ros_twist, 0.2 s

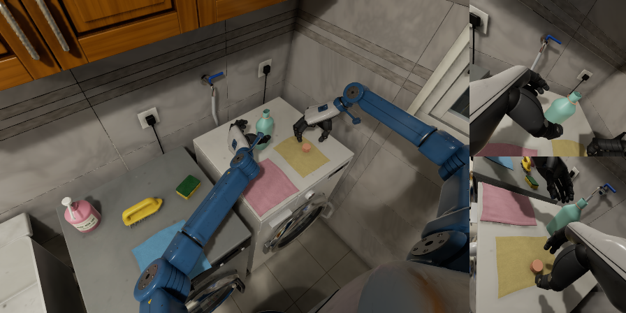R 647 -652 89, -1 0 -100, 68 74 0, 74, tips 22 19 177, 34 114 178, 9 114 177, -14 57 94, -30 55 85. L 779 -419 167, 22 -88 -43, -97 -24 0, 106, tips 21 -3 176, 30 -130 178, 6 -130 178, -18 -131 173, -40 -133 153. Camera 210 100 949, 51 -36 -78, -59 -81 0

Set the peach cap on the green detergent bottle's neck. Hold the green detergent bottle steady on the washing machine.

right_twist: {linear: {x: 0.006, y: 0.009, z: -0.053}, angular: {x: 0.00, y: 0.00, z: 0.00}}
right_gripper: {position: 0.070}
right_thumb: {thumb_x: -0.001, thumb_y: 0.018, thumb_z: 0.000}
right_index: {index_x: 0.000, index_y: -0.019, index_z: 0.000}
right_middle: {middle_x: 0.000, middle_y: -0.009, middle_z: -0.003}
right_ring: {ring_x: 0.000, ring_y: 0.000, ring_z: 0.000}
right_little: {little_x: 0.000, little_y: 0.000, little_z: 0.000}
left_twist: {linear: {x: 0.027, y: -0.065, z: -0.060}, angular: {x: 0.00, y: 0.00, z: 0.00}}
left_gripper: {position: 0.100}
left_thumb: {thumb_x: -0.001, thumb_y: -0.026, thumb_z: 0.000}
left_index: {index_x: 0.000, index_y: 0.019, index_z: 0.002}
left_middle: {middle_x: 0.000, middle_y: 0.019, middle_z: 0.000}
left_ring: {ring_x: 0.000, ring_y: 0.013, ring_z: 0.000}
left_little: {little_x: 0.002, little_y: 0.057, little_z: 0.009}
